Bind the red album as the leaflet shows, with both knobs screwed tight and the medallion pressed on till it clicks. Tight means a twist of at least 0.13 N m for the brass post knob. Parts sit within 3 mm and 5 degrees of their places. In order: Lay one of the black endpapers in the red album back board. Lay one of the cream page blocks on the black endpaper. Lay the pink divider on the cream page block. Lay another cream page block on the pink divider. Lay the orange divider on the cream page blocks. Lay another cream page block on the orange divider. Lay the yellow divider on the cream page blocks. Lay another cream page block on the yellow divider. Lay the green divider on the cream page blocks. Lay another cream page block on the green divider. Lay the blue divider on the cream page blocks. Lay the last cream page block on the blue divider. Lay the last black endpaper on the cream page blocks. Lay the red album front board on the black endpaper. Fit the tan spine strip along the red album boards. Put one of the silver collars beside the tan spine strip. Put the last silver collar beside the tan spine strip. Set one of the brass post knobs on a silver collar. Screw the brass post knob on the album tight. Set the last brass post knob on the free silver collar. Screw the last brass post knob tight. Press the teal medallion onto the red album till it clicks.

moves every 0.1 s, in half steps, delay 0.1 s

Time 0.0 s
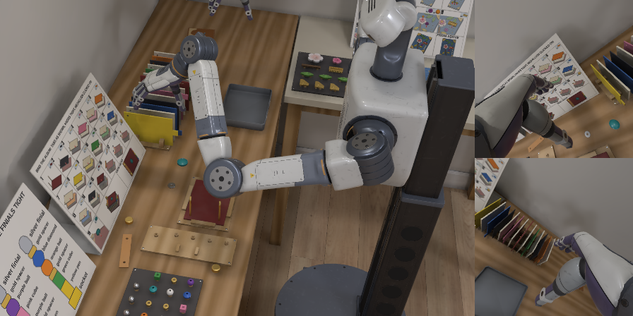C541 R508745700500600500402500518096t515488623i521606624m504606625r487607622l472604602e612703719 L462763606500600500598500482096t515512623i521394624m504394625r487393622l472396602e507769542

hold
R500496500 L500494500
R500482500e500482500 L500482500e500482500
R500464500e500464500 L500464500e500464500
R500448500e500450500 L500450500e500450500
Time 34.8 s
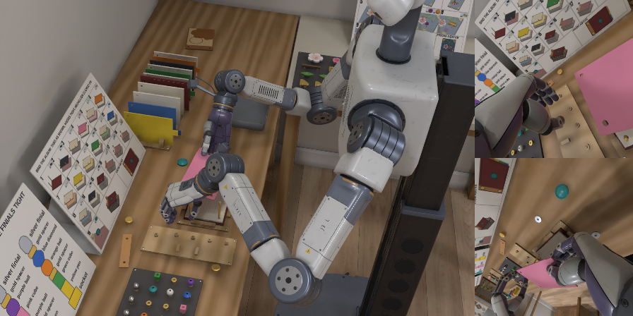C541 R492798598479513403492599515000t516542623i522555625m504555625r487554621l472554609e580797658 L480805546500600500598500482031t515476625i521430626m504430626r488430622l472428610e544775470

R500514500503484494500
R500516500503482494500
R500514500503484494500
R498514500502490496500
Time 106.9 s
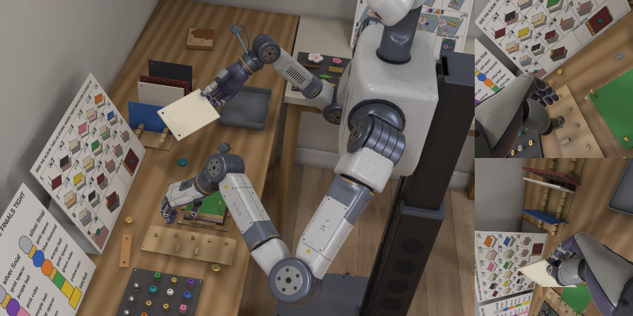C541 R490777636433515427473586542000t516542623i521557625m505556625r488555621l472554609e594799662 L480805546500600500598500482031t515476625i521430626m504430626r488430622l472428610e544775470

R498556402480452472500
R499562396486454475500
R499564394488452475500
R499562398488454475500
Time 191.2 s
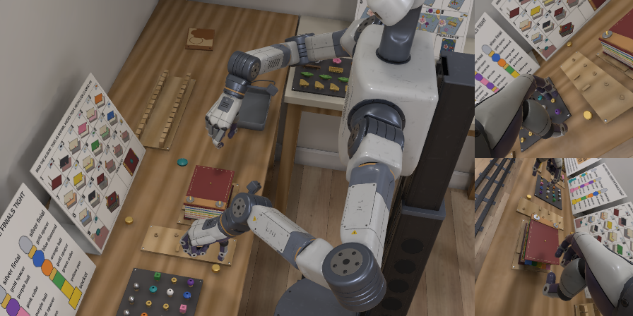C541 R506793608499600500444499417019t517523606i517570608m506543574r490540566l479539560e567767692 L497805514501600500597499476051t515487625i524422626m506421625r490460566l479460559e562733440

R512478646500552500500 L540562526500470502500t500496500i500504500m500504500
R512480646500552500500e604424569 L529536519500484500500t500497499i500503499r500500499
R512480644500552500500 L513516507t500499500i500502500r499500500
R511482629500548498500 Lt500496500i500502500m500501500r500500499
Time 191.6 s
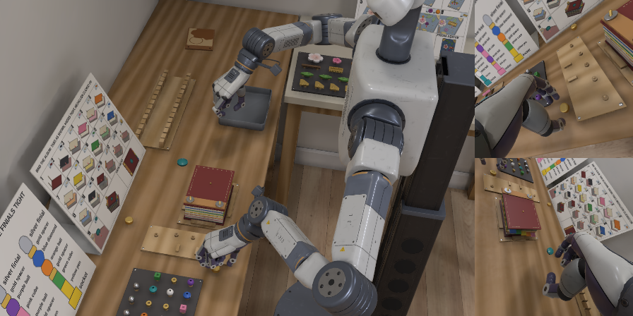C541 R509788636499600499419499442019t517523606i517570608m506543574r490540566l479539560e587755707 L504818519500600500600500499036t515480624i524429625m506428625r490460566l479460559e562748444

R508484597500536500500 L500502500t500499500i500499500r500500501
R505490563502524500500 Lt500496500i500501500m500502500r501500500
R501496530 Lt500499500i500499500m501500500
hold
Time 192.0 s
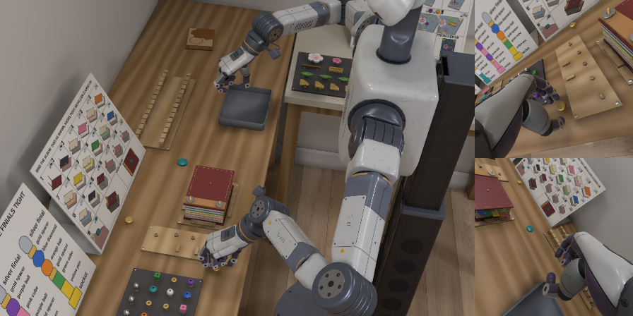C541 R511785657499600499406499465019t517523606i517570608m506543574r490540566l479539560e601742714 L505819519500600500600500500032t515477624i524430625m506430625r490460566l479460559e562749444

Lm500499500
Lr499500500
hold
L496504500
L490510501
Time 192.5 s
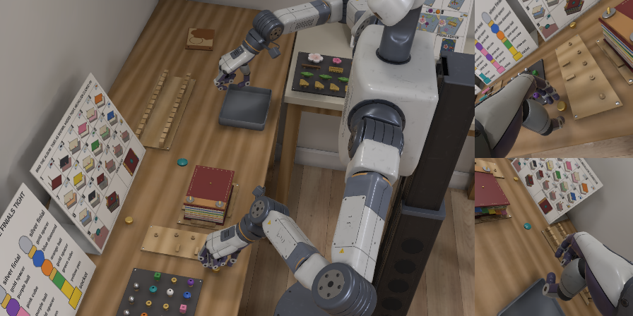C541 R511785658499600500406499466019t517523606i517570608m506543574r490540566l479539560e602741714 L505819519500600500600500500032t515476624i524430625m506429625r490460566l479460559e562749444

L486518503
L486526503
L492526501498500500500
L498520500t500496500i500503500m500504500
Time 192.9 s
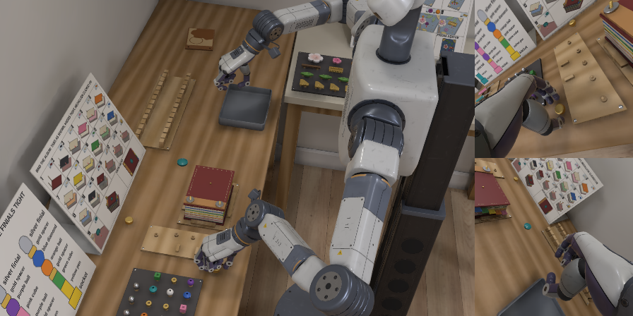C541 R511785658499600500406499466019t517523606i517570608m506543574r490540566l479539560e601741714 L502823519500600500600500500032t515476624i524430625m506429625r490460566l479460559e561752445

L500510498t500494500i500507500m500506500
L500504500t500493498i500503499m500503499r500500499l500500499
Lt500495500i500505500m500505500r501500500l500501500
Lt500497500i500504500m500505500
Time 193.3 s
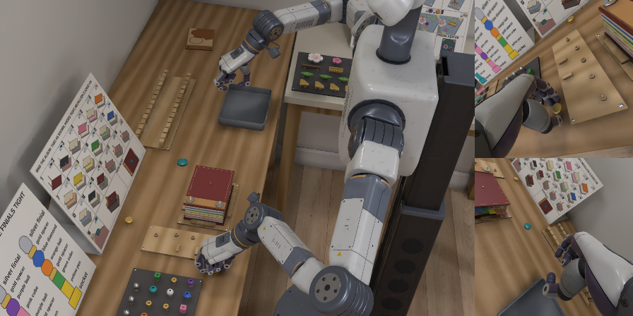C541 R511785658499600500406499466019t517523606i517570608m506543574r490540566l479539560e601741714 L502825519500600499600500500021t515470624i524435625m506434625r490460565l479460559e561754446

Li500503501m500504501r500500501
Lt500497500i500499500m500505500
Lt500501500m500505500
Lt500496499i499504499m500502499
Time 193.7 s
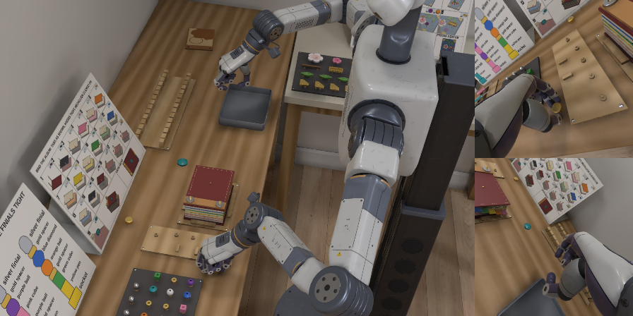C541 R511785658499600500406499466019t517523606i517570608m506543574r490540566l479539560e601741714 L502825519500600499600500500017t515469624i524436626m506439626r490460566l479461560e561754446

Lt501488496i499508498m500505497r500500498l500499498
Lt501486496i499509498m500505497r500500497l501500497
L500494500t501491498i499506499m500503499l501499497
L498484504500502500500t502491498i499508498r500500497l501499497
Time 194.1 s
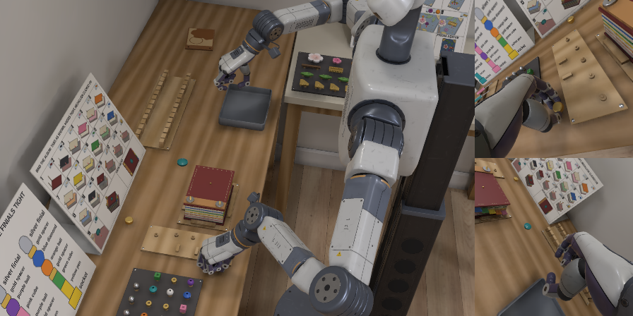C541 R511785658499600500406499466019t517523606i517570608m506543574r490540566l479539560e601741714 L502825519500600499600500500012t515466623i524437626m506443624r490460564l479461557e561754446

L490454517500510500500t502489497i498510497m500502499r500500497
L483422533500522500500t502487496m500503498l500500498
L476398550500534500500t502486495i498511496m500505498r500500497l500500498
L471392560500544500500m500504499l500500498
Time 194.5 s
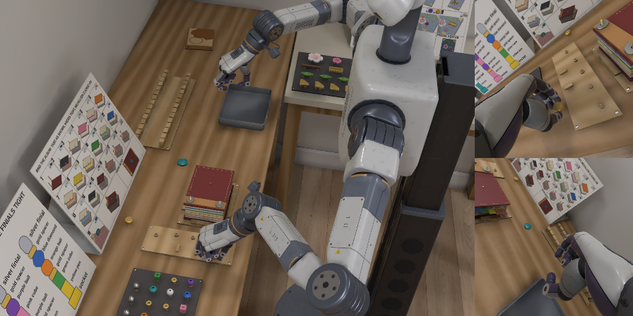C541 R511785658499600500406499466019t517523606i517570608m506543574r490540566l479539560e601741714 L500814523500600499600500490011t515466624i524437626m506443624r490460561l479460555e559752446

L470418564500552500500t502485496i498512497r500499497l500499498
L473450562502560500500l500499498
L473480558502564500500t503483494i498513496m500505498r500499498
L471494556502566500500t503481493i498514495r500499499l500499499
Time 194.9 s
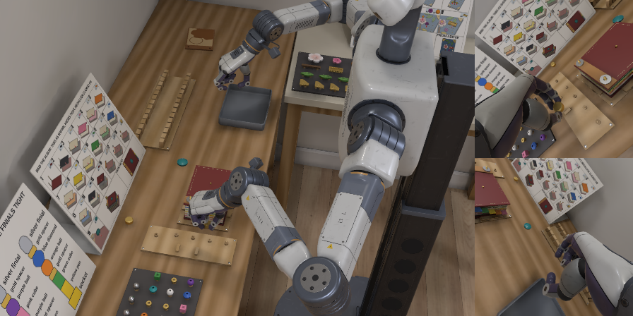C541 R511785658499600500406500466019t517523606i517570608m506543574r490540566l479539560e601742714 L495800536500600499590500455010t515466624i524437626m506443624r490459558l478459552e552750448

L473500556500566500500r500499499l500499499
L473502556500568500500i497515495
L473500558500568500500r499499499
L473500556502568500500
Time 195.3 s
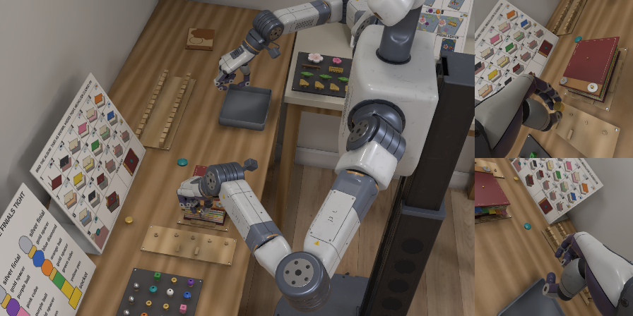C541 R511785658499600500406500466019t517523606i517570608m506543574r490540566l479539560e601742714 L490800546500600499561499421009t514465624i525438626m506444624r490459557l478458551e544753453

L473500556502568500500
L473500556502568500500
L473500556500566500500
L475502554500566502500t504482493i497515494r500499499
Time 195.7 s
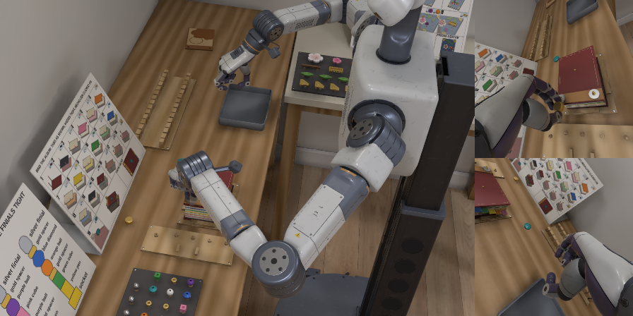C541 R511785658499600500406500466019t517523606i517570608m506543574r490540566l479539560e601742714 L484800558500600500520500402009t514465624i525437626m506444624r490458556l478458551e533756464

L480506542500558502500
L487508529502546500500
L493506513500526500500
hold
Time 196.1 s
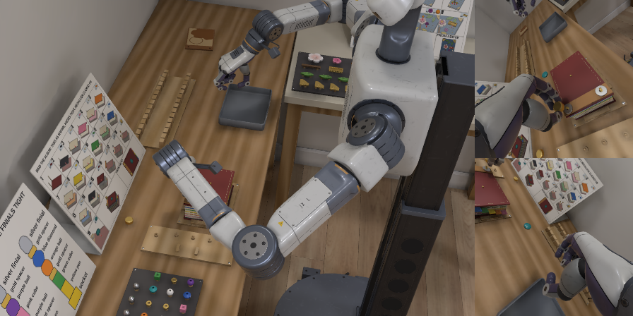C541 R511785658499600500406500466019t517523606i517570608m506543574r490540566l479539560e601742714 L481801565500600501484500401009t515466624i525438626m506444624r490457556l478458551e523759476

hold
hold
hold
L502502500t505481493m499503498
L506504497
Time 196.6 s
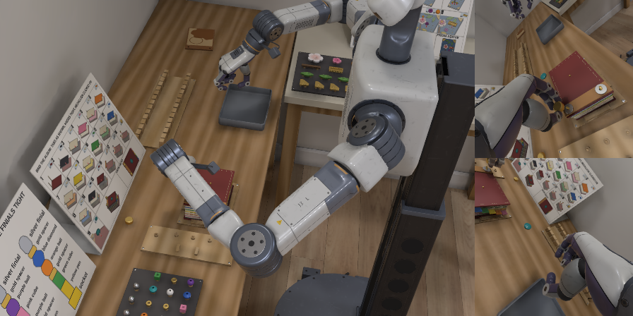C541 R511785658499600500406499466019t517523606i517570608m506543574r490540566l479539560e601741714 L481801565499600500482500402009t515466624i525438626m506444624r490457556l478458551e522759478

L508506495
L508506495
L508506497i497517494m500502500
L508506497
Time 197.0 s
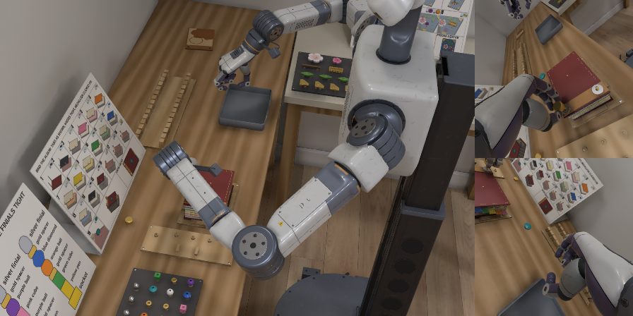C541 R511785658499600500406499466019t517523606i517570608m506543574r490540566l479539560e601741714 L482802565499600500482500402009t516465624i525437626m505445623r490457556l478458551e523759477

L504506498
L502506498e500496498
L500508500e498496500
L500508500
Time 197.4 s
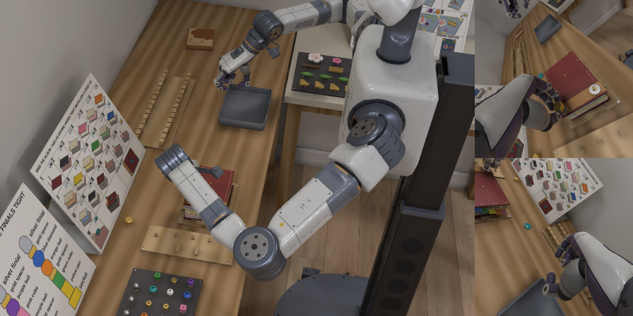C541 R511785658499600500406499466019t517523606i517570608m506543574r490540566l479539560e601741714 L483804564500600500482500402009t515465624i525437626m505445624r490457556l478458551e524760476

R500500500 L500508500
L500510500
L500510500
L500508500
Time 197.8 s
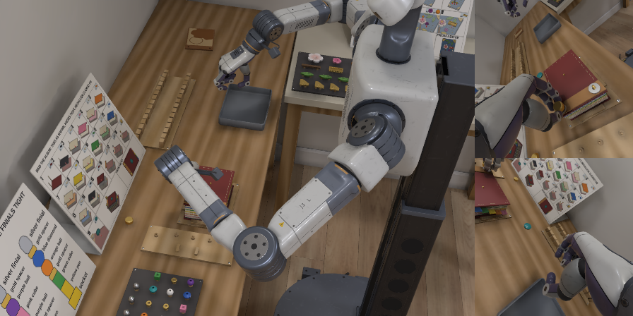C541 R511785658499600500406499466019t517523606i517570608m506543574r490540566l479539560e601741714 L483805564499600500482500402009t515465624i525437626m505445624r490457556l478458551e524760476

hold
Lm501501499
hold
hold
R499502490498496500500 L504502500500506500500t503489497i497511497m500501500
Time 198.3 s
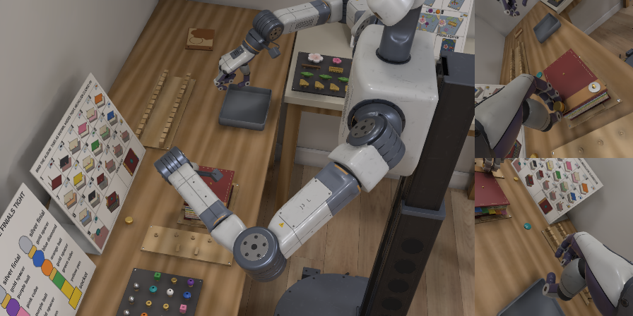C541 R511785658499600500406499466019t517523606i517570608m506543574r490540566l479539560e601741714 L483806564500600500482500402009t515465624i525438626m506445624r490457556l478458551e524760476

R498506478498488502500t500498500i500502500 L508502501500516500500t500498499i499502499m499500500
R494514457496478502500 L508502501498546500500t500501500i500499500
R493518443496470504500t499496500i499504500 L506502501498576500500
R492520433496464504500 L506502501500596500500t501499500
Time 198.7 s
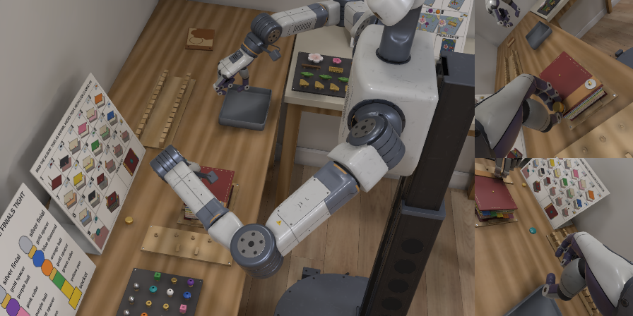C541 R510787652499600498410498457021t517521606i517572608m506543574r490540566l479539560e600744713 L483806564499600500464500407012t514467624i525436626m505445624r490457556l478458551e522760478

R492520433496462506500t499497500i499504500 L506502499500600500500
R492520429494462505500t500497500 L504502498498600500500i500501500
R492520429494462505500t500496501i500504501 L504500496498594498500t501505500i500495500m501489501r500500501l500500501
R490520429494462505500 L502500496498562498500t501508500i500493500m502484502r500501504l500502504
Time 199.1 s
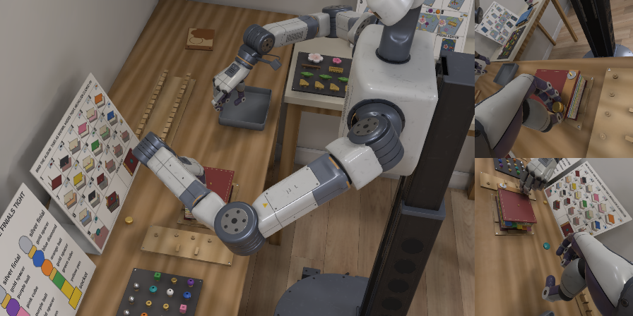C541 R508792637497600493426493433028t516517607i516577608m506543574r490540566l479539560e590755708 L484806565499600501411500455014t515469624i525435626m505444624r490457556l478458551e512758496

R490520431496464506500t499496504i499504504 L502500496498516500500t501509500i499495500m502483502r500503505l500501503
R490520429496464506500 L500500496500458500500t500504500i499499500m501491501r500502506l500501504e513502463
R490522429494462505500t499496505i499504505 L500500498500412500500i499501500m499500500r500500504
R490520429494462505500 L500500498500386500500t500499500m499503500r500500504l501502504
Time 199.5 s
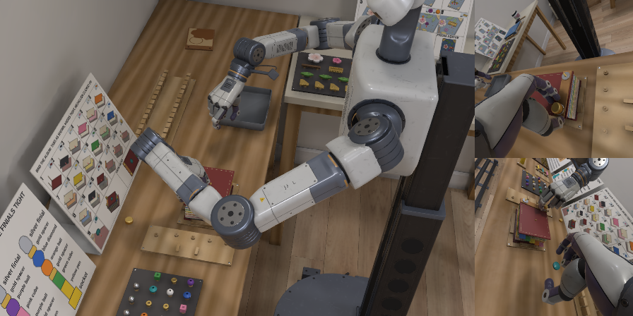C541 R506795625495599490442489419034t515513610i515581612m506543574r490540566l479539560e584760704 L484806564500600500415500448032t515476624i525431626m507428626r490460562l478459555e512757496

R492520431494464505500t500497505i500503505 L500498500500382500500r500500502
R492522433496464506500 L500498500502380500500r500500502l501501503
R490524435496468504500t500498504i500502503 L500498500502382502500m500501500r500500502
R489528441496476502500 L502498502502384502500e561520443
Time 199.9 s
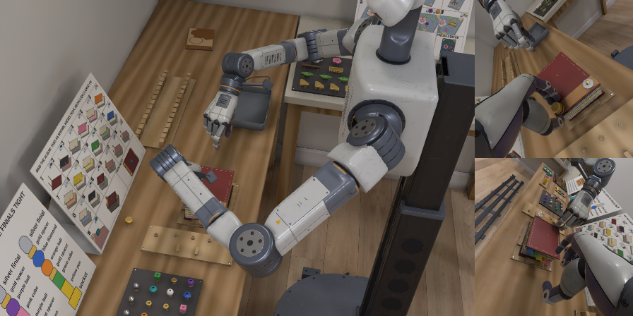C541 R504800612495599485465484408040t515509616i515585617m506543574r490540566l479539560e574767696 L484806564500600499477499403029t515475624i524431626m506431625r490460565l479461559e522760479

R492530449498484502500t500499501 L502498504502386502500e568558476
R493534459 L502498502502386500500e568580504
R495534465 L500498502502384500500
R496532476 L498496500502382502500
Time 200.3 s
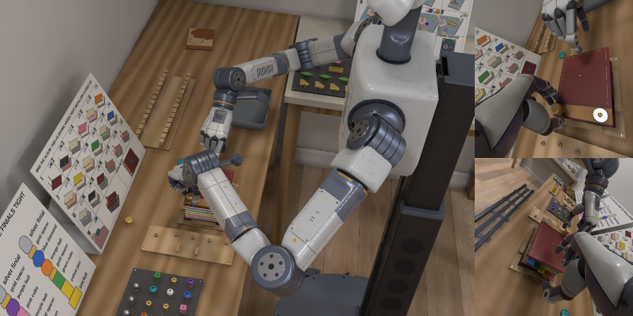C541 R502806602496598483474483405041t515508617i515586618m506543574r490540566l479539560e568772689 L484806564501600499550499414029t515475624i524431626m506432625r490460566l479461559e534769473

R497528486 L498496502500382504500
R499520494 L498498502500378502500
R500512498 L498498502500380502500
R500506500 L500498502498380502500
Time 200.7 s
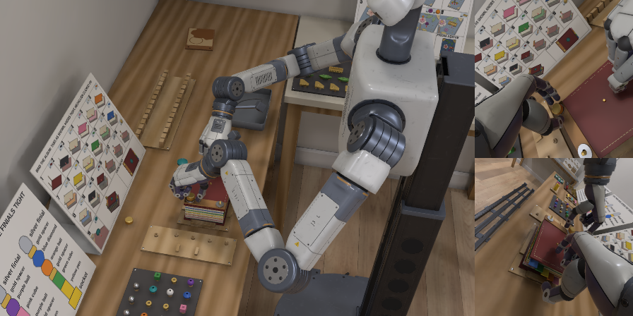C541 R502810599496598483474483405041t515508617i515586618m506543574r490540566l479539560e567775685 L484806564501600500597499475029t515475624i524431626m506432625r490460566l479461559e539781483

L500498502498382500500t500497500i500505500m500504500
L502498502498416500500t500496500i500506500m500505500
L502498502498464500500i499507500m500505500
L500500500498528502500t500496501m500505500
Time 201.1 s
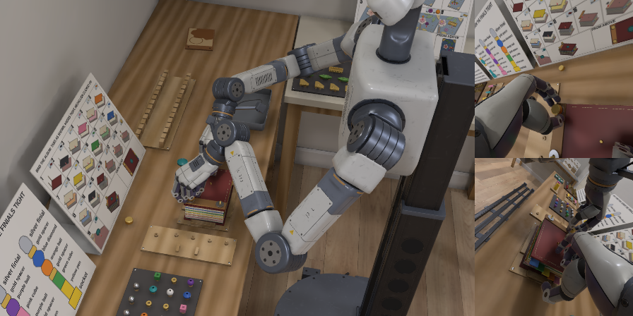C541 R502811599496598483474482405041t515508617i515586618m506543574r490540566l479539560e568775685 L484806565500600500592499539022t515472624i524436626m506436625r490460566l479461559e539790504

L500500498498580500500m500503500e499474414
L500500496500612500500t499499500
L500500498500618500500t500493498i500505499m500503499r500500499
L500500500502620500500t501487495i499508497m500506497r500500497l500500497
